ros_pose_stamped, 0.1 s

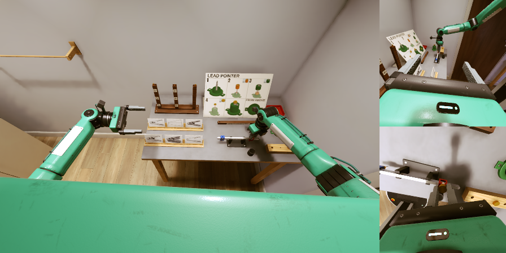R 601 -345 96, 0 0 -100, 43 -90 0, 20. L 521 247 329, 8 -99 -7, -100 -8 -6, 110. Base. Camera 125 4 912, 54 3 -84, 6 -100 0
right_pose: {position: {x: 0.6009, y: -0.3454, z: 0.0963}, orientation: {x: 0.975, y: 0.222, z: -0.001, w: 0.001}}
right_gripper: {position: 0.0204}
left_pose: {position: {x: 0.5214, y: 0.2471, z: 0.3290}, orientation: {x: 0.525, y: -0.509, z: 0.515, w: 0.447}}
left_gripper: {position: 0.1100}
base: {forward: 0.0000, left: 0.0000, turn_left: 0.000}

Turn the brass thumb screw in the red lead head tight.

right_pose: {position: {x: 0.6010, y: -0.3472, z: 0.0964}, orientation: {x: 0.976, y: 0.218, z: -0.002, w: 0.001}}
right_gripper: {position: 0.0000}
left_pose: {position: {x: 0.5213, y: 0.2471, z: 0.3290}, orientation: {x: 0.524, y: -0.510, z: 0.515, w: 0.447}}
base: {forward: -0.0001, left: -0.0001, turn_left: 0.000}
